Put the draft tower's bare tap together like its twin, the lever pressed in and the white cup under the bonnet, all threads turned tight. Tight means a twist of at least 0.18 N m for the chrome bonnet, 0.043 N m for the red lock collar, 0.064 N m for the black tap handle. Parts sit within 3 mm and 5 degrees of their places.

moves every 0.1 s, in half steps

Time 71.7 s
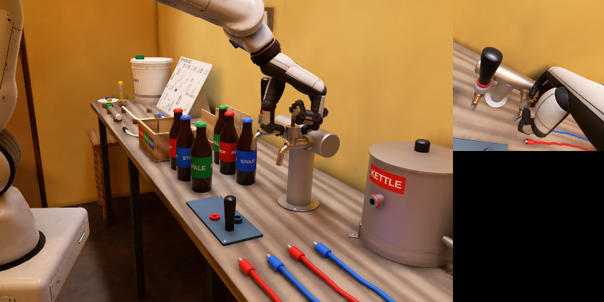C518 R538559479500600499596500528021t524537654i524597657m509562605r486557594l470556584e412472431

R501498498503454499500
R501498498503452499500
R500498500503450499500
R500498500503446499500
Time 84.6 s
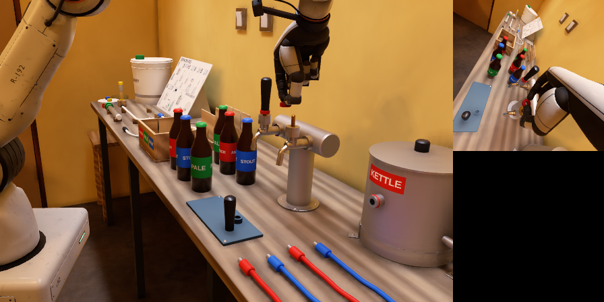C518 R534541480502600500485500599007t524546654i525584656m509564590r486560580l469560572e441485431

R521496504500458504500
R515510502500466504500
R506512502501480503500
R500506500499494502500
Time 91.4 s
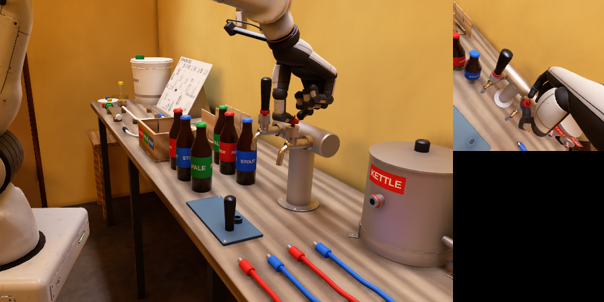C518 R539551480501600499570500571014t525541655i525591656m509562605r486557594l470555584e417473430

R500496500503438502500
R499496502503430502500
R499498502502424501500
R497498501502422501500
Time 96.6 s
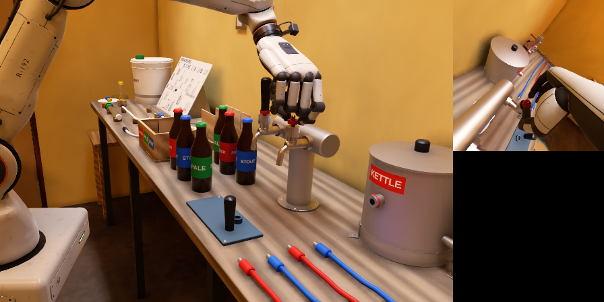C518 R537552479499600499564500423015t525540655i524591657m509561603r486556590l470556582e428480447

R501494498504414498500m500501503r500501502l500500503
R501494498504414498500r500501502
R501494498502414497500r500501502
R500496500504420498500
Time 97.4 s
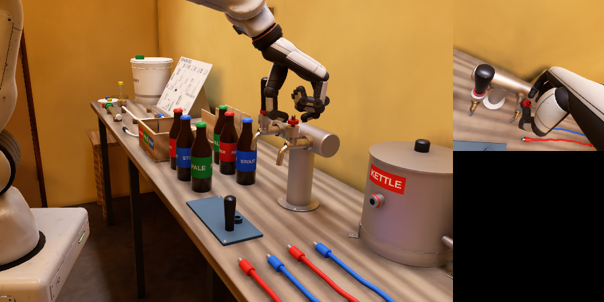C518 R538552479499600499597501524014t525542655i524591657m509562605r486557593l470556585e412472432

R499496497504448498500
R500496500503450499500
R500496500503450499500
R500496500503448499500
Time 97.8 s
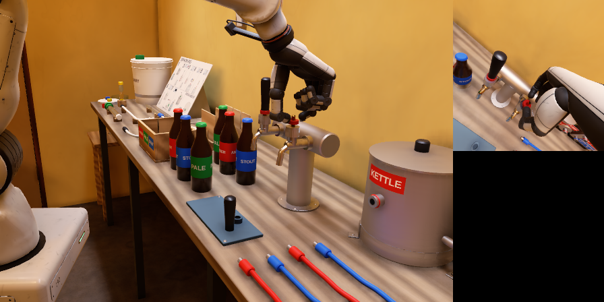C518 R539552480500600499581500558014t525542655i524591657m509562605r486557593l470556585e415472430

R500496500503444499500
R499498502502440501500
R499498502502436501500
R497498501502428501500
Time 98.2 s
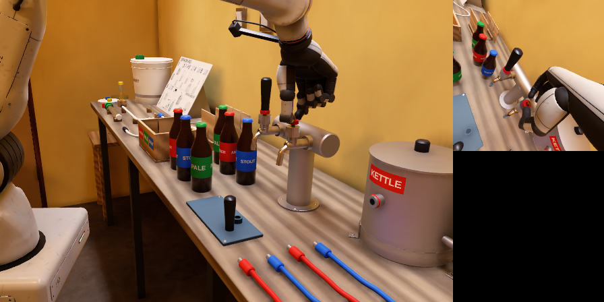C518 R539552480501600499546500589014t525541655i524591657m509562605r486557593l470556585e424476430

R497498501503424502500
R497498501502420504500
R497498501501420503500t499502500i500498500
R497498501501424503500t500505500i501495500
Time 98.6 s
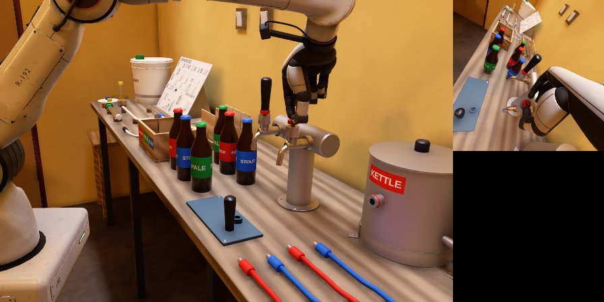C518 R538552481502600500487500599013t524543655i525590657m509562605r486557594l470556585e442486432

R494498501500430504500
R496500500500454504500t500504500i500495500
Rt500498499i500495500
Ri501495500
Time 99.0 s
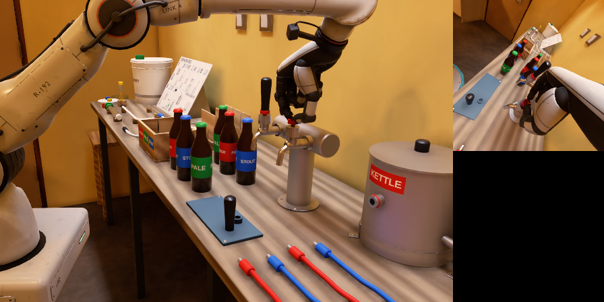C518 R538552481501600501460500592007t524545655i525585657m509562605r486557594l470556585e454496434

R497498501499500502500t500499500i500499500
Rt500503499i500498498m499500499r500501499l500500499
R497498498t500505499i500498498m500500496r500501496l500500496
Rt501506498i501496498m500500495r500500496l501500496
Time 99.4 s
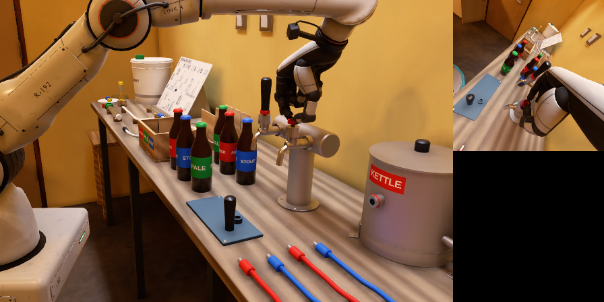C518 R538552481500600500460500592007t524544655i526583656m509562602r486558591l470556582e454496434

R498498499500502500500t501507498m500500495r500500496l501501496
R498500499500524500500i501495498m500500496r500500496l501501496
R499500497500550500500m500500496r500501496
R499500497501568498500m500500496r500501496l500501497
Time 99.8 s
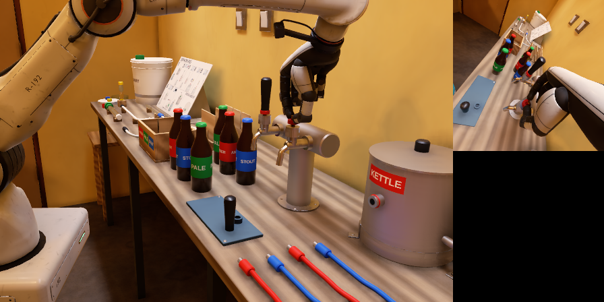C518 R538552481499600499485501599007t524544655i526583656m509562597r486558586l470557577e449491433

R500502496501578498500m500500496r500501496l500501497
R499502494501584498500m500500496r499501496l500501497
R499502494500580496500m500500496r499501497l500501497
R499502494500576496500
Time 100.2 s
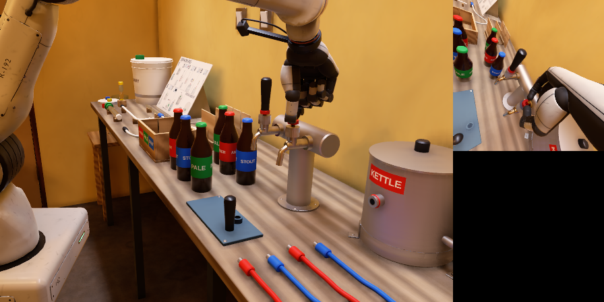C518 R539552480499600500544501590007t524544655i526583656m509562591r486559581l469559573e430478430

R498502496500570496500m500501497r500502498l500501498
R498502496499564497500
R498502496499558497500
R498502496499556497500
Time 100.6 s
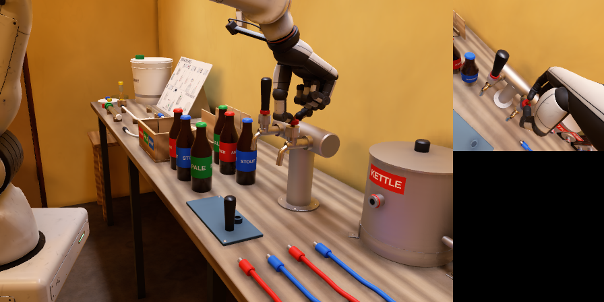C518 R539552480499600501578500563008t524544655i526583656m509563589r486560580l469559572e417473430

R498504496498552496500
R497504498497550498500
R497502498498550499500
R498502496498550499500
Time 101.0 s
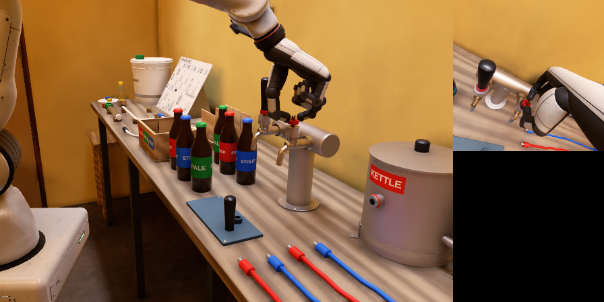C518 R538552479500600501597500524008t524545655i526583656m509563589r486560580l469559572e412472431

R497504498498552499500
R497504498498556499500
R497504498497562501500
R497504498497574501500
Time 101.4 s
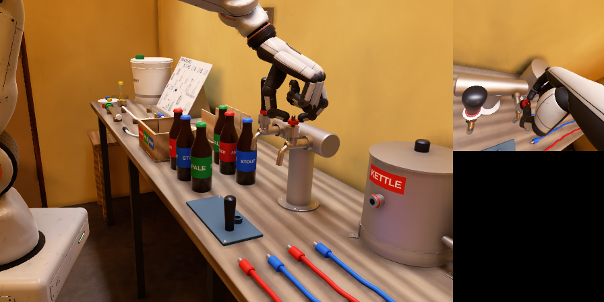C518 R538552479500600502598501480008t524545655i526583656m509563589r486560580l469559572e412472434

R495504497497584501500
R495502497497588501500
R497502498497588501500
R497502498496586502500
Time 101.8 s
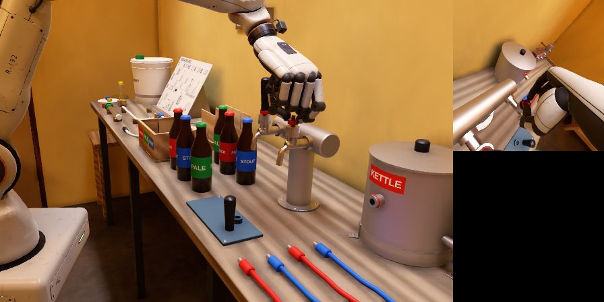C518 R537552479501600502565500424008t524545655i526583656m509563589r486560580l469559572e422477443

R497502498498584503500
R497502498498580503500
R497502498498572503500
R497502498499566502500m500501500r499501499
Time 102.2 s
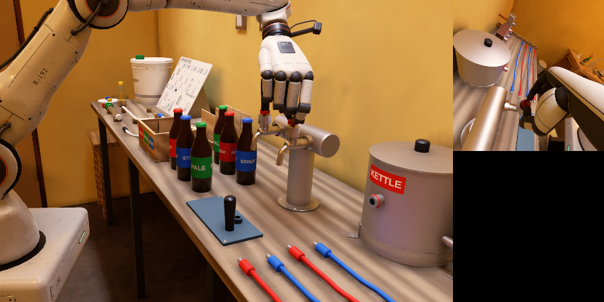C518 R536552479501600501512501401008t524544655i526583656m509563589r486560580l469559572e438489454

R498502499499544502500t501503499i500498499r500501500
R498502499499520502500t500499500i500501500m500499500r500499500
Rm500499500r500499500
R499500497t500498500i500502500
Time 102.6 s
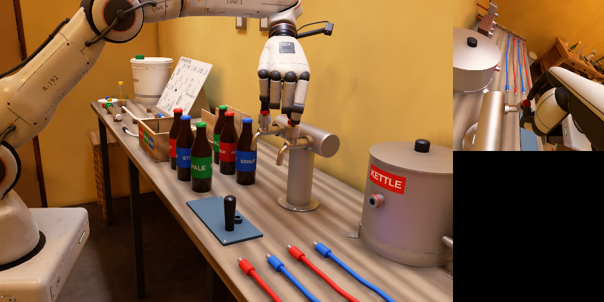C518 R536552479500600500498500400009t524544655i526584656m509563589r486560580l469559572e444495457

R499498494499484502500t500497500i500503500
R499498494500458500500t500496500i499504500m500500501r500500501l500500501
R499496497501440498500t500496500i499506500m500499508r500499502l500499502
R499494497501430498500m500497510r500498509l501497507
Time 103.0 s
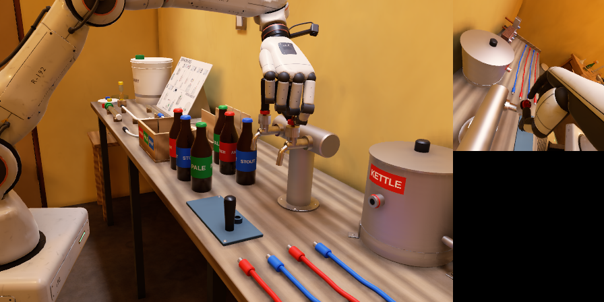C518 R537552479499600500531500405015t524539655i525590656m509562594r486559582l468558574e437488453

R501494498501424498500t500501500m500498510r500498507l502496507
R501496498501420498500t501503500m500500508l501498507
R501496498501416498500r500500503l501500505
R501494498504416498500t500501500r500500503
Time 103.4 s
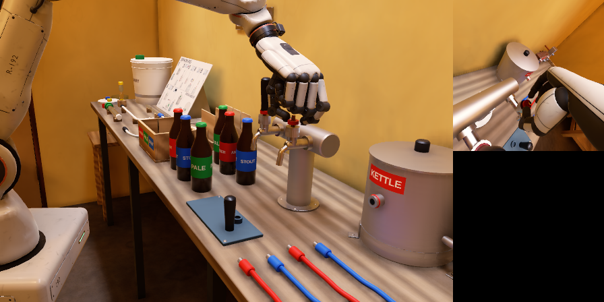C518 R538553479498600499581501441014t525541655i525591656m509561604r486558589l470556583e422477443

R499494497504416498500m500501502r500500503l501500503
R499494497504418498500r500500503
R500496500504424498500r500500503l500500501
R500496500504434498500
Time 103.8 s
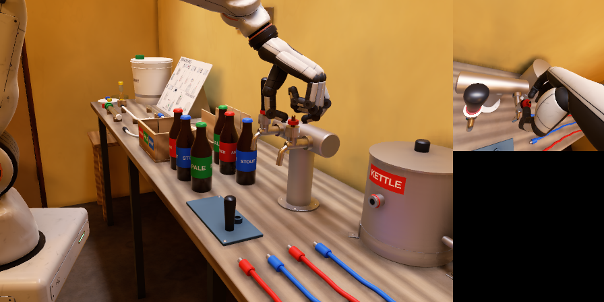C518 R538552479498600499600502496014t524541655i525591656m509562605r486557593l470555585e413472434

R501496498504440498500
R501494498504444498500
R501494498504448498500
R500496500504450498500
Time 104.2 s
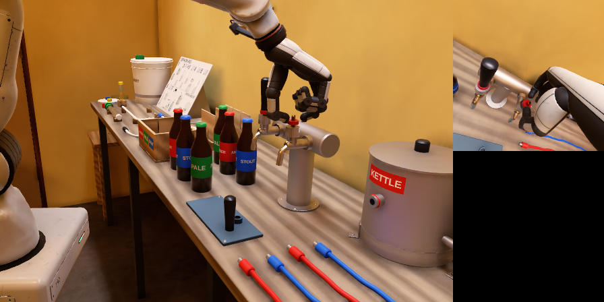C518 R539552479499600499593501537014t524541655i525591656m509562605r486557594l470556585e412472431

R500498500504450498500
R500496500503450499500
R500496500503448499500
R500498500503442499500
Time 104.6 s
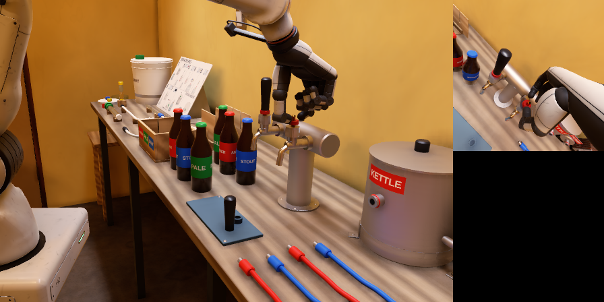C518 R539552480501600499572500570014t524541655i525591656m509562605r486557594l470556585e417473430

R500496500502438501500
R497496501502432501500
R496498502502426501500
R497498501503422502500
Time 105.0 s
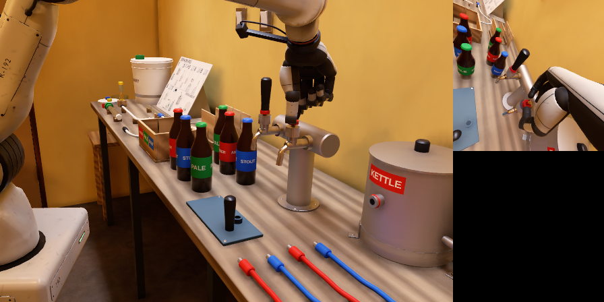C518 R539552481502600499526500597014t524541655i525591656m509562605r486557594l470556585e430478430

R497498501502422504500
R497498501501422503500t500504500i500496500
R496498502501424503500t500505500i500495500
R494500501500436504500
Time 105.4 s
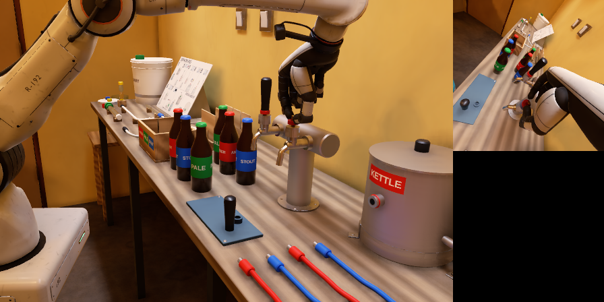C518 R538552481502600500469500595009t524545655i525588656m509562605r486557594l470556585e449491433

R496500500500466504500t500498500i501495500
Ri501495500
Ri501495500
Ri500499500
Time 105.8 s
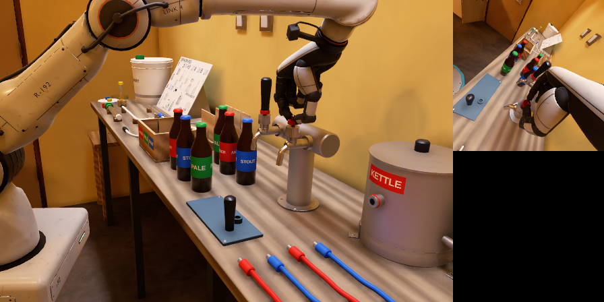C518 R538552481500600500460500592009t524542655i526583657m509562605r486557594l470556585e454496434

Rt500504499i500499499m500500499r500500499l500500499
Rt500506498i500497498m500500496r500500496l501500496
Rm500499495r500500496
R498498499500508500500m500500495r500500496l501501496
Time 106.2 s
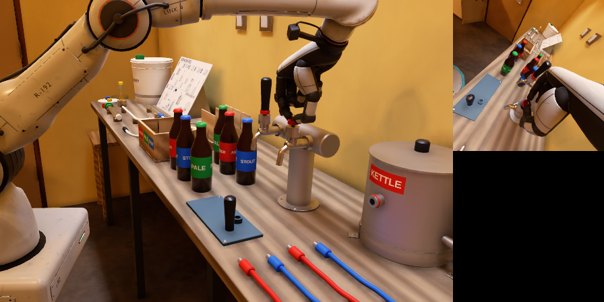C518 R538552481500600500461500592007t524544655i526583656m509562601r486557590l470556581e454497434

R499498497500534500500t501505498i501496498m500500495r500500496l500501496
R499500497500560500500t501506498i501495498m500500496r500500496
R500500496499574497500m500500496r500501496l500501497
R500500496499582497500m500500496r500501496l501501497
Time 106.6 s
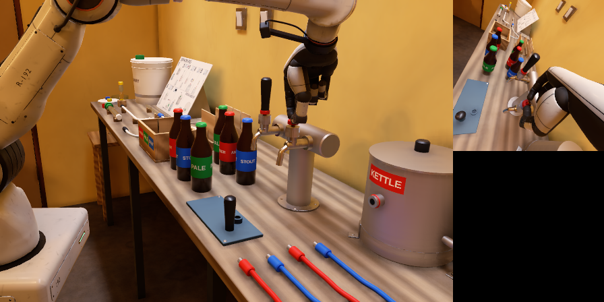C518 R538552481499600499506501600007t524544655i526583656m509562595r486558585l470557577e443486432

R500500496502582497500m500500496r499501496l501501497
R499502494500578496500m500500496r499501497l500501497
R499502494500574496500
R499502494500566496500m500502498r500502498l500501498
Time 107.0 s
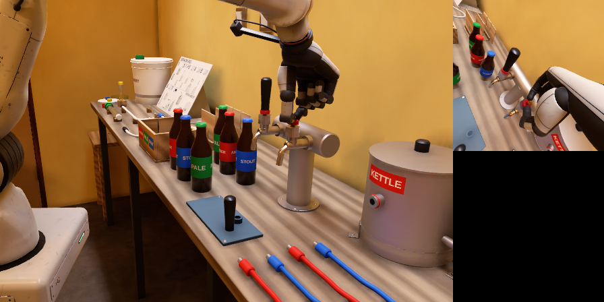C518 R539552480499600500555500584007t524544654i526583656m509562591r486559581l469558573e425476430

R498502496499562497500
R498502496498558496500
R498502496498554496500m500501499r499502499
R498502496498550499500
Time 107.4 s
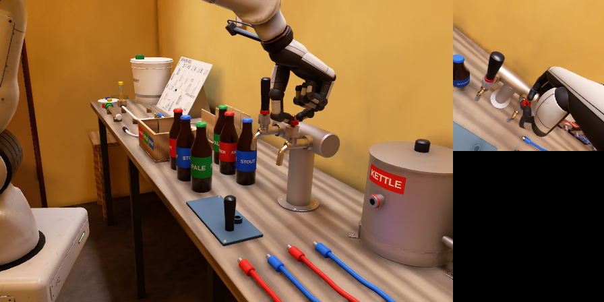C518 R539552480500600501588500547008t524544654i526583656m509564589r486561580l469559572e414472430

R498502496498548499500
R498502496498550499500
R498502496498552499500
R495502497497554501500
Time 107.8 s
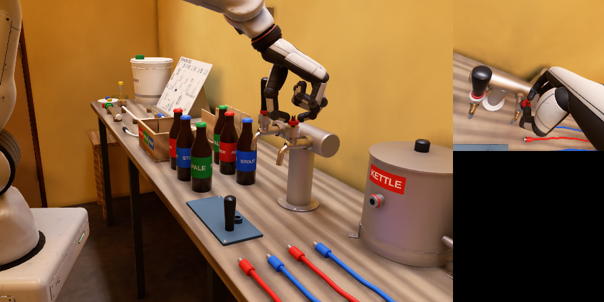C518 R538552479500600502600500510008t524544655i526583656m509564589r485561579l469559572e411472431

R495502497497556501500
R497502498497564501500
R495502497497578501500
R495502497496586500500
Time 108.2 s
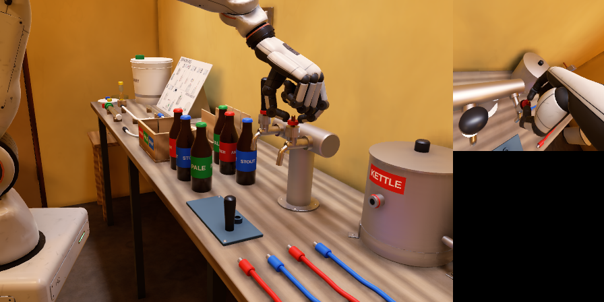C518 R538552479500600502591501458008t524544655i526583656m509564589r485561579l469559572e414473436

R495502497496588500500
R497502498497588501500
R497502498498584503500
R497502498498582503500
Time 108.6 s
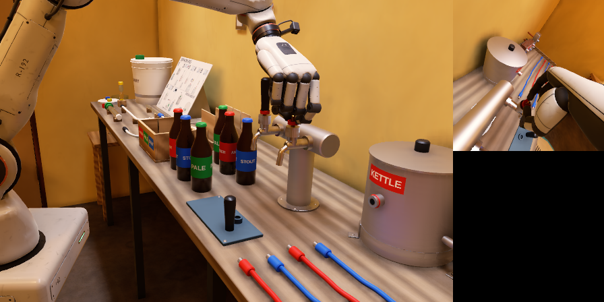C518 R537552479501600501546501411008t524544655i526583656m509564589r485561579l469559572e428480447

R496502500498576503500
R496502500498568503500
R496502500499560502500t501505498i501496498
R498502499501536503500t500502499i500499499
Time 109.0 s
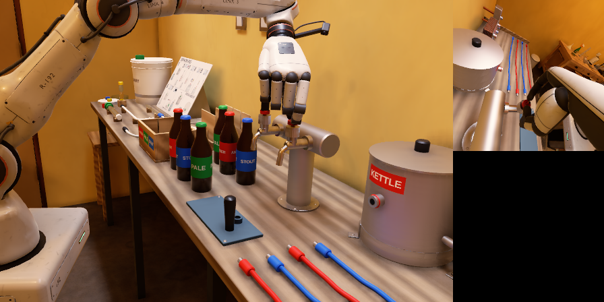C518 R536552479501600500500500400008t524544655i526583656m509564589r485561579l469559572e442493456

R498500499501512503500t500499500i500501500
Ri500501500
R498498496499494502500t501497500i500502500
R499498494499474502500t500496500i499503500
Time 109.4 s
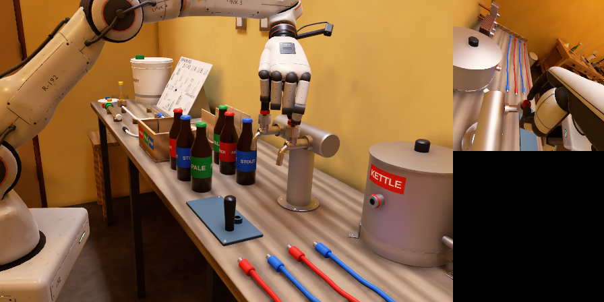C518 R536552479500600500502500400011t524542655i526584656m509564589r485561579l469559572e444495457

R500498496500450500500t500495500i499507500m500499502r500499502l500499502
R499496497501436498500t500497500m500499508r500500505
R499496497501428498500t500501500m500499508r500499506l501497507
R501494498501422498500t500503500m499500509r501495507l501499504
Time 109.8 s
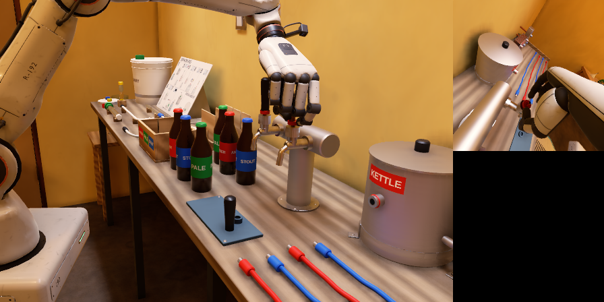C518 R537553478499600499549500413016t524540655i525591656m509563597r486560585l469557577e432483450

R501494498503416499500m499499507r500496506l501498507
R501496498504414498500m500499507r500499506l501499506
R501496498502416497500m500500503r500501505l501499505
R498496499502418497500m500500502r500500503
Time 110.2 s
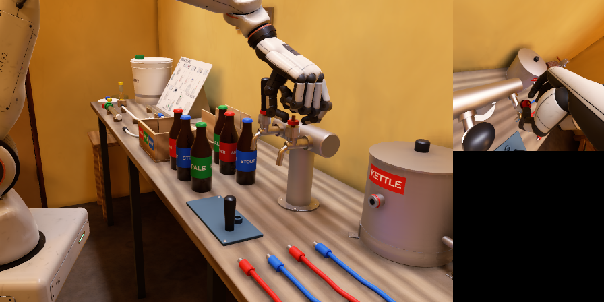C518 R538553479498600499592501460014t524541655i525591656m509562604r486557593l470555584e418474439

R498496499504422498500
R501494498504428498500
R501494498504438498500m500500501
R501496498504442498500
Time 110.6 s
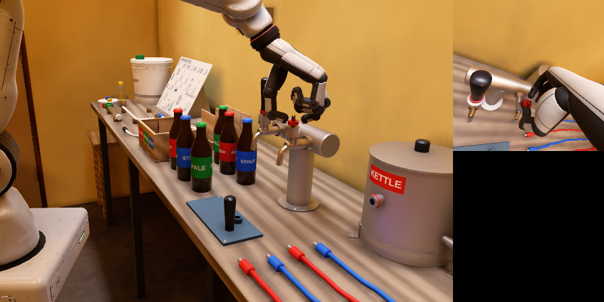C518 R538552479499600499599501512014t524542655i525591656m509562605r486557594l470555584e412472433

R501496498504446498500
R501496498504450498500
R501496498503452499500
R500496500503450499500
